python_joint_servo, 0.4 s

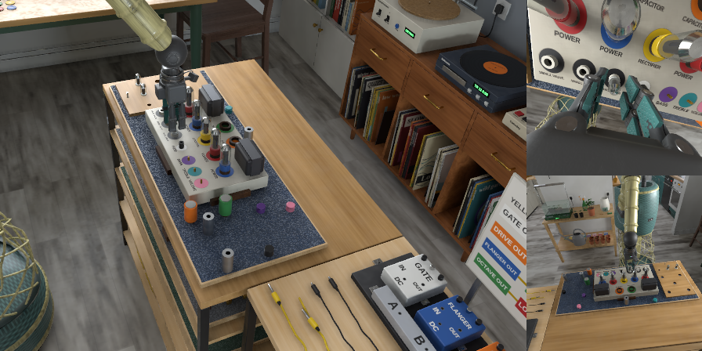R joints 151 9 -26 114 8 -36 -12, 608 -496 120, 1 -1 -100, -37 -93 0, 33. Torso joints 597. Base. Camera -237 -1509 1096, 59 46 -67, 67 -74 8
arm.servo_j([2.642, 0.162, -0.461, 1.997, 0.142, -0.621, -0.210])
arm.gripper.move(0.033)
torso.move(0.597)
base.move(0.000, 0.000, 0.000)

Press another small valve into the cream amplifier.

arm.servo_j([2.699, 0.085, -0.430, 1.986, 0.160, -0.713, -0.161])
arm.gripper.move(0.036)
